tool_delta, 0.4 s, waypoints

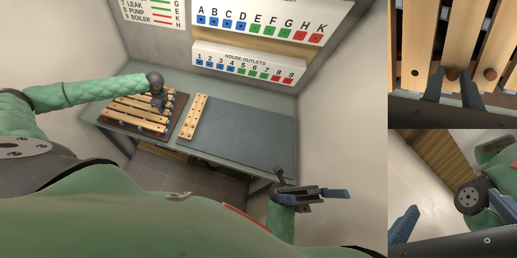R 304 411 57, -11 -98 -17, -99 12 -8, 110. L -180 705 565, 0 100 0, 32 0 95, 26. Base. Camera 1631, 0 85 52, 100 0 0

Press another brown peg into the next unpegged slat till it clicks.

R501500500 L500499496499500500506 B500500500
